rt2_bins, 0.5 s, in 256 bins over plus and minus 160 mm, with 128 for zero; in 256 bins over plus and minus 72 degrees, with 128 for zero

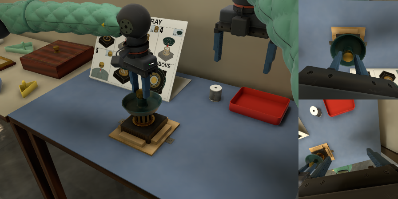R 813 -357 283, 0 0 -100, 0 -100 0, 110. L 731 -98 155, 0 0 -100, 14 99 0, 38. Base. Camera 240 -564 570, 62 55 -55, 63 -78 -7

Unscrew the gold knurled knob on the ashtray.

0 128 128 128 128 128 128 0 128 128 128 128 128 114 255 128 128 128
